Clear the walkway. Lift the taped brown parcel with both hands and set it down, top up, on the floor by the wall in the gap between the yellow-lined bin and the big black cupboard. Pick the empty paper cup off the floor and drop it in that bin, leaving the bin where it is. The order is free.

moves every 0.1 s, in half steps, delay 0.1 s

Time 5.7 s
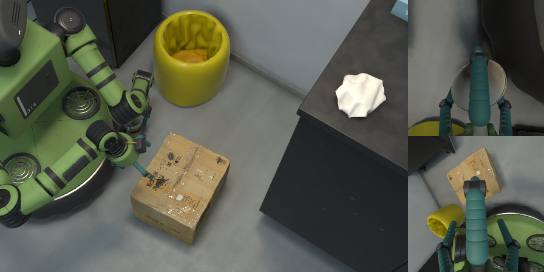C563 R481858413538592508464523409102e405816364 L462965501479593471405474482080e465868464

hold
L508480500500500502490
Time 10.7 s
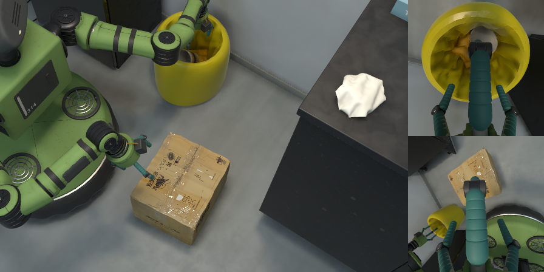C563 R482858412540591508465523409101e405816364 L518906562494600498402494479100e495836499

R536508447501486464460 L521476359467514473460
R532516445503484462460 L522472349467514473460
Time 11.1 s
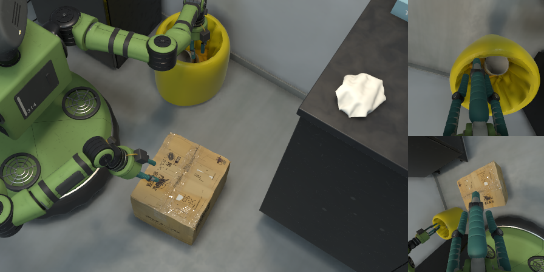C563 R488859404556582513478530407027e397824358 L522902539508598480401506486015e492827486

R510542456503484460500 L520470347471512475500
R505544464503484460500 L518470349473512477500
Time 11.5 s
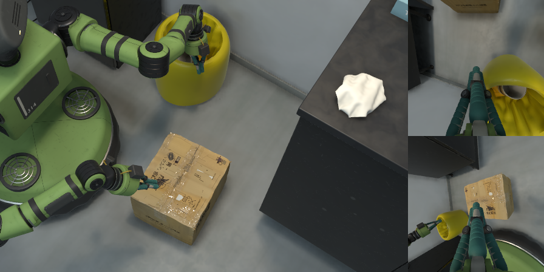C563 R490865398570568520493535407002e387834353 L525897516519592466402517491002e485821475

R499550476501484462500 L516468348479510479500
R497550478501484462500e444550492 L514464348481510481500
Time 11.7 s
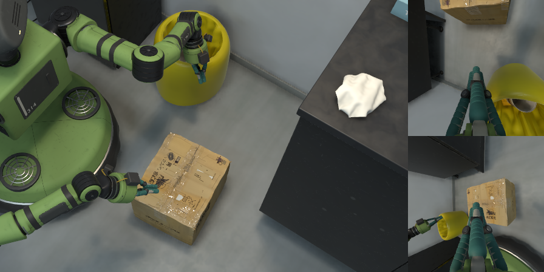C563 R490868396575562523499536407002e384836352 L526896508523589461403521492002e483819472

R495550482503484462500e452546496 L514462350483508481500
R493548482503486462500e456540498 L513460354485508483500e432460443
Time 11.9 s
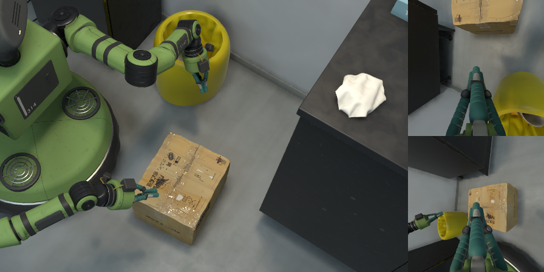C563 R490873394580553528508536407002e378842351 L528893493527585455404527494002e476816464

R495540486503488466500 L513464374489506486500e441452462
R494532490501490472500 L510470398490504490500e455450478
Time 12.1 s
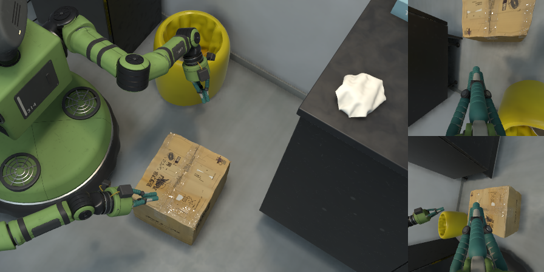C563 R489876393584544531515536408002e375845351 L529890482530582451405531495002e471813460

R496520492501494482500 L506480434e472462491
hold
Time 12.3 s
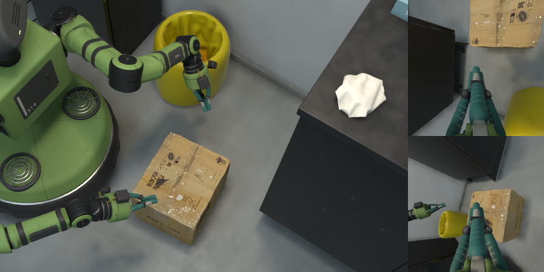C563 R489878392586539533519536409002e374846351 L530888476531581450406533495002e469811459

hold
R500502500
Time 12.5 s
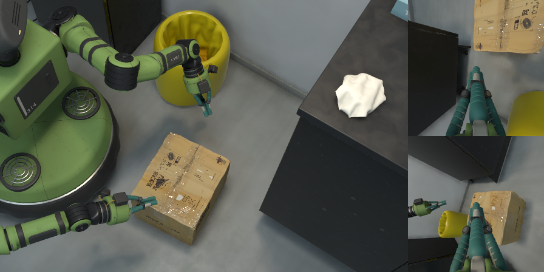C563 R489879392587536534522535409002e374846351 L530887472532580448406534495002e468808459

hold
hold
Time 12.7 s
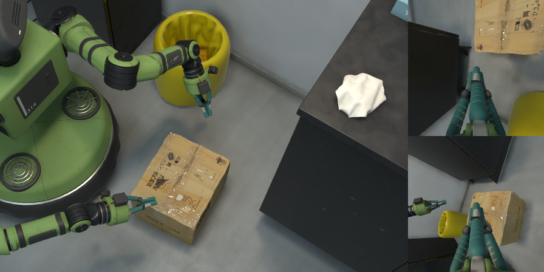C563 R489880391587535535522535409002e373846351 L530886472532579448406534495002e467808459

R500502500 L500504500
R500512500e500512500 L500514500e500514500
R500528500e500528500 L500528500e500528500
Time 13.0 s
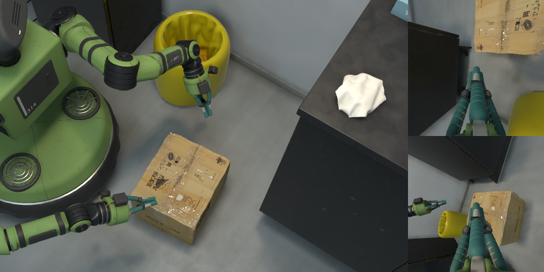C563 R489880391587535535522535409002e374846351 L530887472532579448406534495002e468808459

R500546500e500546500 L500546500e500546500
R500562500e500558500 L500562500e502558500
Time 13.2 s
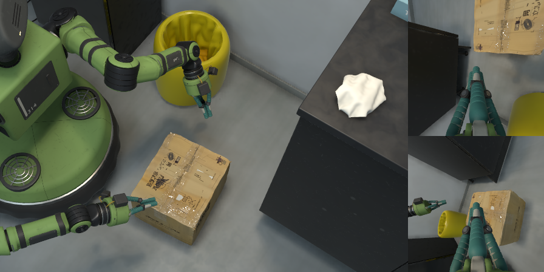C563 R489882391587535535522535409002e374847351 L530889472532579448406534495002e468809459

R500570500e500564502 L500570500e504566500
R500566500e500562500 L500566500e502562500
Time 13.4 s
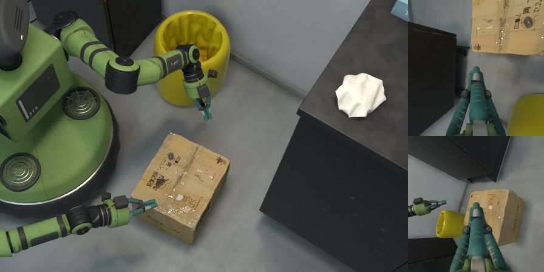C563 R489888391587535535522535409002e374854351 L530895472532579448406534495002e468816459

R500564500e500562500 L500564500e502562500
R500558500e500560500 L500558500e500560500
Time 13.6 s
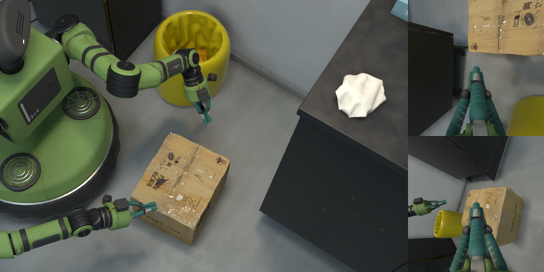C563 R489893391587535535522535409002e374859351 L530900472532579448406534495002e468821459

R500558500e500558500 L500558500e500560500
R500558500e500558500 L500558500e500558500
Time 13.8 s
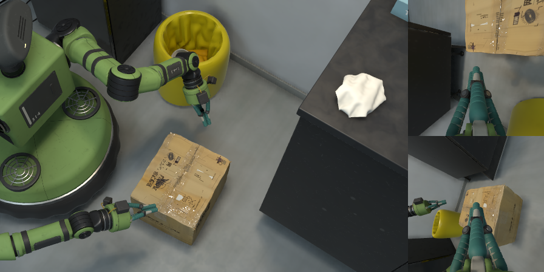C563 R489897391587535535522535409002e374861351 L530903472532579448406534495002e468823459

R500558500e500558500 L500558500e500558500
R500558500e500558500 L500558500e500558500
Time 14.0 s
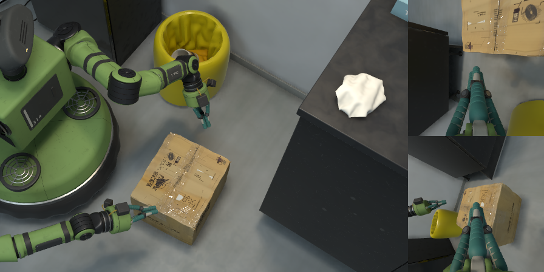C563 R489901392587535535522535409002e374865351 L530908472532579448406534495002e468827459

R500558500e500558500 L500558500e500558500
R500558500e500558500 L500558500e500558500
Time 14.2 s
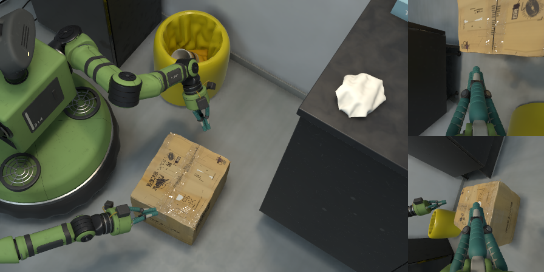C563 R489905392587535535522535409002e374870351 L530912472532579448406534495002e468832459

R500552500e500554500 L500550500e498554500
R500538500e500546498 L500538500e496544500
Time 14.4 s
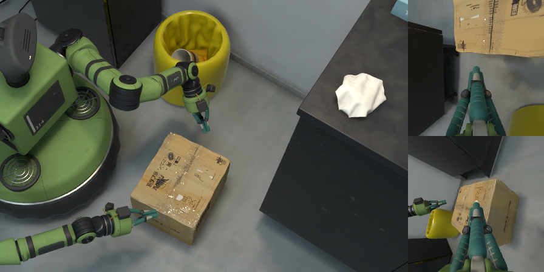C563 R489911392587535535522535409002e374876351 L530917472532579448406534495002e468838459

R500522500 L500522500
hold
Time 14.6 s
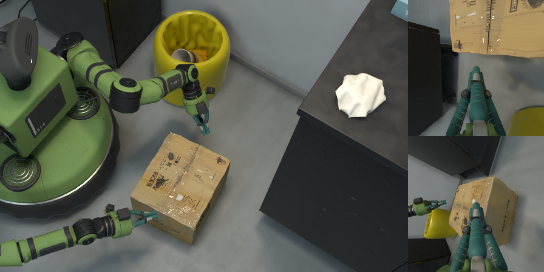C563 R489913392587535535522535409002e374878351 L530919472532579448406534495002e468840459

hold
hold
